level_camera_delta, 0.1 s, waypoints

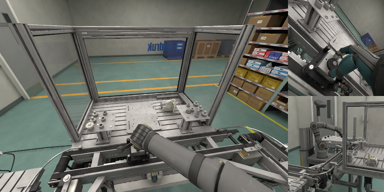R -33 479 326, 0 100 -1, -16 1 99, 48, tips 12 9 105, 20 69 105, 5 72 105. Base. Camera 571, 0 53 85, 100 0 0

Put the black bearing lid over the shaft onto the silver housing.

R519441496500500501499t500500500i500500500m500499500 B501500500
